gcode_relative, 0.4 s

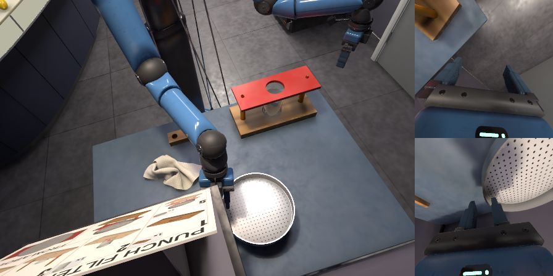R 612 -273 126, 33 -23 -91, 58 82 0, 34. L 470 442 172, 0 0 -100, -31 95 0, 94. Base. Camera 840 -360 886, -49 21 -84, 58 80 -13

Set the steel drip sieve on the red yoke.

T1 G91 G1 X2.1 Y0.8 Z-19.9
